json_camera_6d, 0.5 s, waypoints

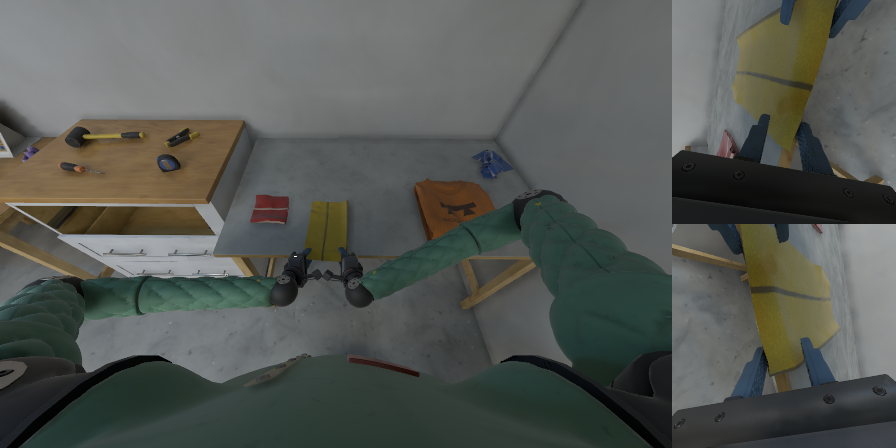R 21 120 848, -24 -39 89, 1 -92 -40, 42. L -104 120 841, 25 -36 90, 0 93 37, 36. Base. Head 0 53. Camera 1553, 0 -60 -80
{"right": {"position": [0.021, 0.120, 0.848], "rotation": [-0.971, 0.086, -0.222, 0.010, -0.916, -0.400], "gripper": 0.042}, "left": {"position": [-0.104, 0.120, 0.841], "rotation": [0.969, 0.096, -0.226, -0.005, 0.928, 0.372], "gripper": 0.036}, "base": [0.000, 0.000, 0.000], "head": [0.000, 0.919]}

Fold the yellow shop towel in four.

{"right": {"position": [0.021, 0.121, 0.835], "rotation": [-0.972, 0.073, -0.225, 0.008, -0.941, -0.338], "gripper": 0.020}, "left": {"position": [-0.104, 0.117, 0.836], "rotation": [0.969, 0.086, -0.231, -0.003, 0.941, 0.338], "gripper": 0.019}, "base": [0.000, 0.000, 0.000], "head": [-0.001, 0.919]}
